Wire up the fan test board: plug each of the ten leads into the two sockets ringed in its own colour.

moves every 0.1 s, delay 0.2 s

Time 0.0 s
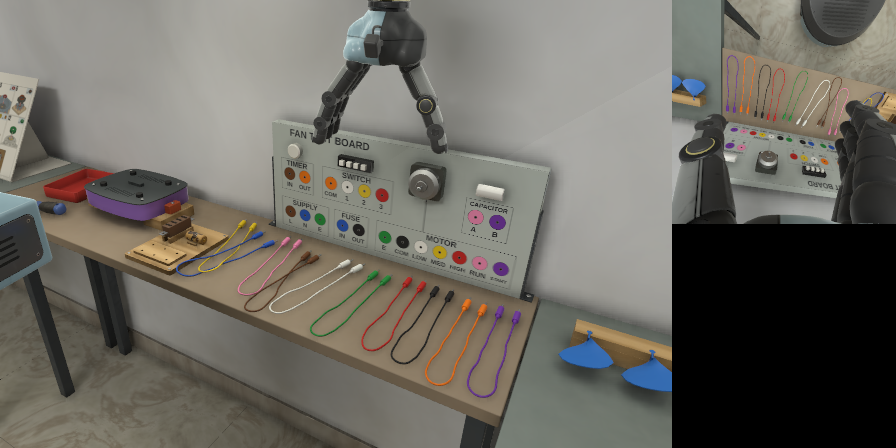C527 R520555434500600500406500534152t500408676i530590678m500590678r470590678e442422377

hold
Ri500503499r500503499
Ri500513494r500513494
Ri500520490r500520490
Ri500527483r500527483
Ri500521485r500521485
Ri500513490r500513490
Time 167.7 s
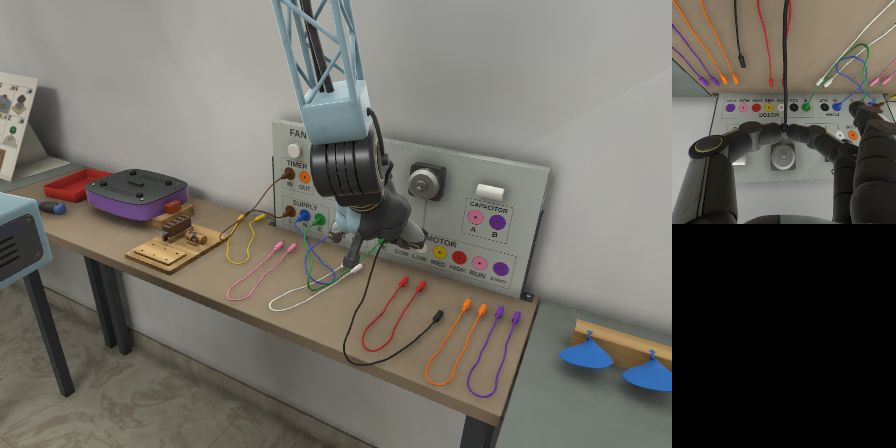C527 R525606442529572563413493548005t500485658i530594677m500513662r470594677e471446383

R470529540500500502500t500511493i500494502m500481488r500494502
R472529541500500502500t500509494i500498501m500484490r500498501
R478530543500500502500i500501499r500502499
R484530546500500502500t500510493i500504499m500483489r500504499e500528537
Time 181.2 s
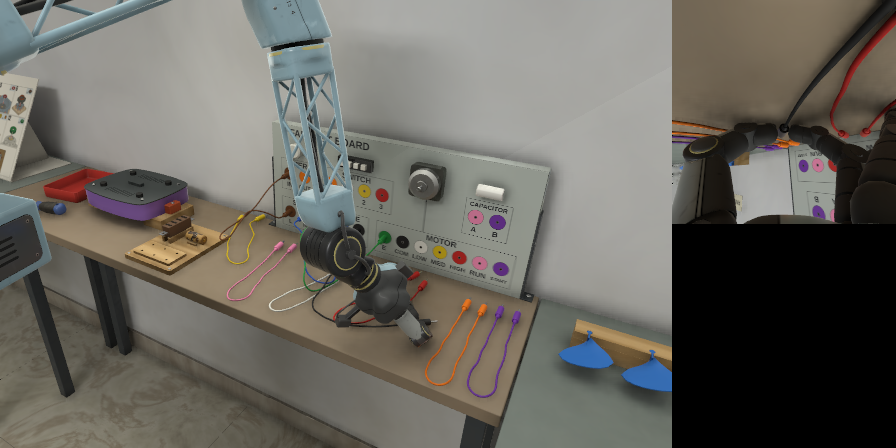C527 R545650438562574526472489595011t500480656i530626656m500515660r470625657e473487430

Rt500499502m500499500
Rt500504499i500497503m500491494r500497502
Rt500511494i500493506m500480486r500493506
Rt500517490i500493506m500471478r500493506
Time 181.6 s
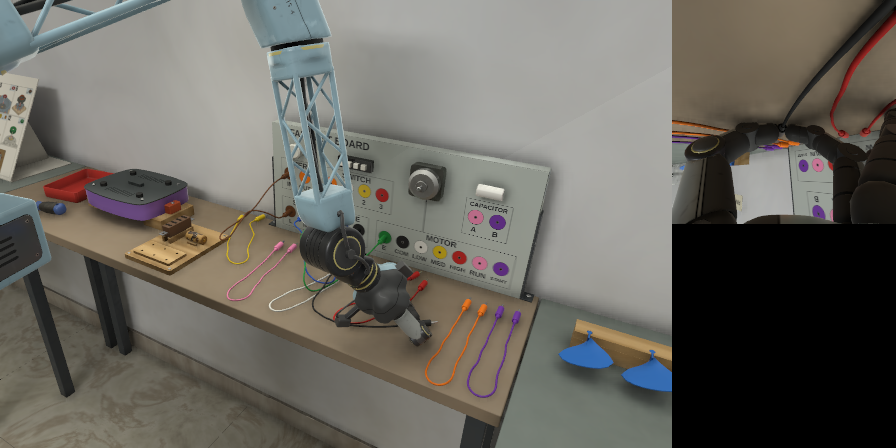C527 R545650438562574526472489595006t500481657i530625656m500511661r470625657e473487430

Ri500492507r500492506
R499501502t500519489m500470478r500492506
R499496501r500492506
R498488498i500490508r500492505
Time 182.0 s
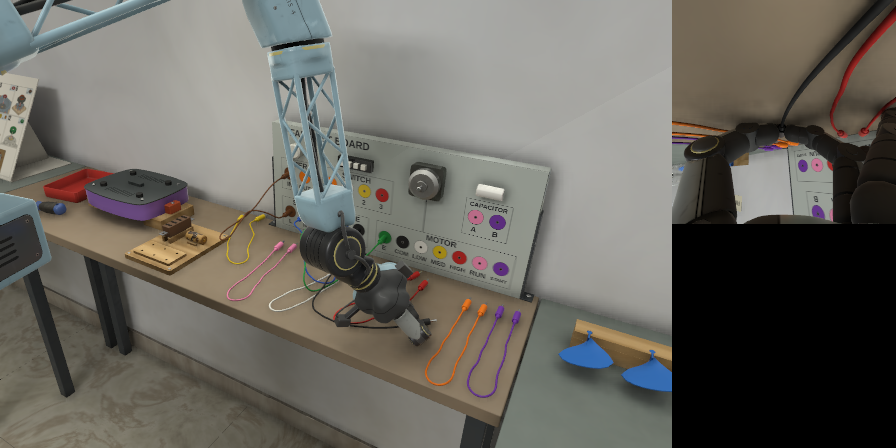C527 R544650438561574527472489595005t500482657i530623658m500510660r470615664e473487430

R497482494i500490508m500470477r500492505
R496480493t500518489i500491507m500471479r500492505
R496482493t500515492i500492506m500475484r500492505
R497488495t500512494i500493505m500480488r500491504
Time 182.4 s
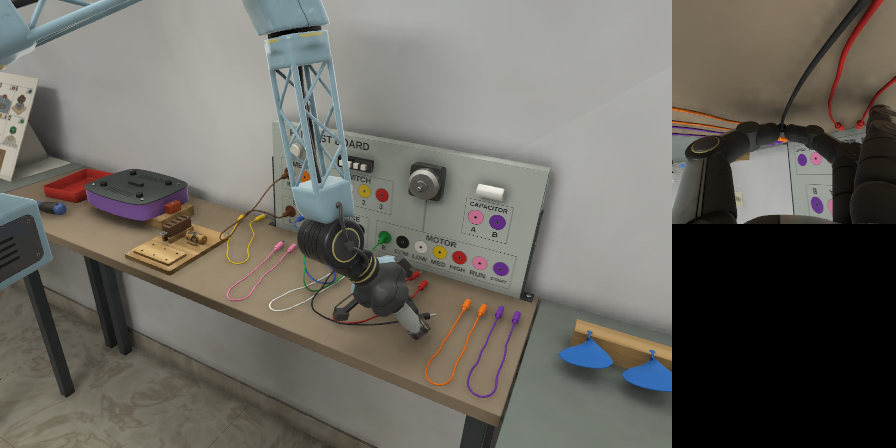C527 R543645437561574527472489595005t500482658i530613667m500510661r470606671e472483429

Rt500510494i500497502m500483489r500494503
Rr500496502
Ri500502499r500496501
R500499500r500498500
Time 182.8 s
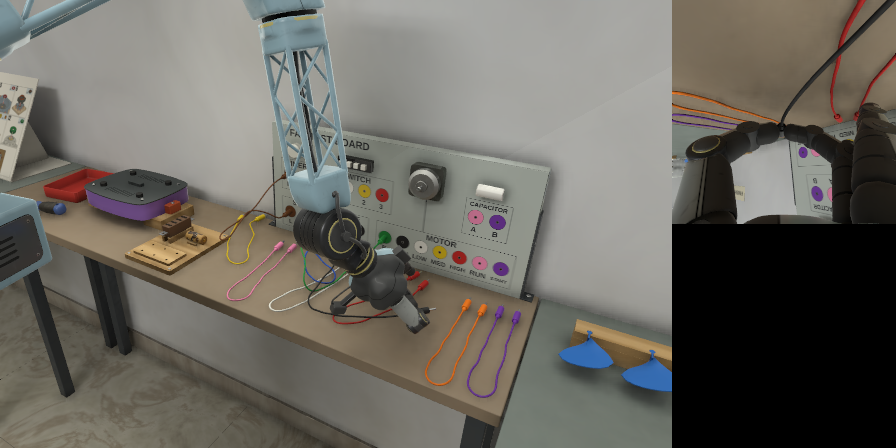C527 R542641436561574527472489595004t500482658i530605672m500510662r470597676e471478427

R499490503500497500500
R497478507500493500500e499478484
R495464511500488500500t500511494m500482488
R493454513501485501500t500513492i500502498m500479485
